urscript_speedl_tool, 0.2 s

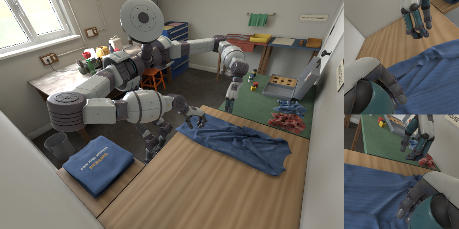R 85 677 712, 2 100 0, 95 -2 30, 26, tips 22 36 153, 30 82 154, 6 83 154. L 323 667 854, 0 100 0, 36 0 93, 27, tips 22 -35 154, 30 -82 155, 6 -82 155. Base. Camera 797, -5 63 77, 100 8 0

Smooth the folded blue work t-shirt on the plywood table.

speedl(in_tool([0.109, -0.011, 0.037, -0.01, 0.02, -0.40]), a=5) # right
rq_move(200) # right
set_thumb([0.000, -0.014, 0.002]) # right
set_index([0.003, 0.007, 0.000]) # right
set_middle([0.000, -0.003, 0.001]) # right
speedl(in_tool([0.196, 0.013, 0.022, 0.00, 0.01, 0.07]), a=5) # left
rq_move(199) # left
set_thumb([0.000, 0.000, 0.000]) # left
set_index([0.000, 0.000, 0.000]) # left
set_middle([0.000, 0.000, 0.000]) # left
set_base([0.000, 0.000, 0.00])
